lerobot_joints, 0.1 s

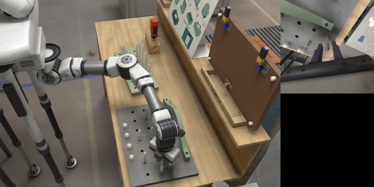R joints 11 98 94 74 81 89 57, 653 -458 112, 0 1 -100, 62 -79 0, 29. Torso joints 631. Camera 448 -966 1079, 15 68 -72, 98 -21 0
{"j1.pos": 11.2, "j2.pos": 98.3, "j3.pos": 94.2, "j4.pos": 73.6, "j5.pos": 80.9, "j6.pos": 88.6, "j7.pos": 57.3, "grip.pos": 26, "t1.pos": 630.9}

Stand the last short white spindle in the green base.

{"j1.pos": 11.0, "j2.pos": 98.2, "j3.pos": 94.0, "j4.pos": 73.7, "j5.pos": 80.8, "j6.pos": 88.3, "j7.pos": 57.5, "grip.pos": 0, "t1.pos": 630.8}
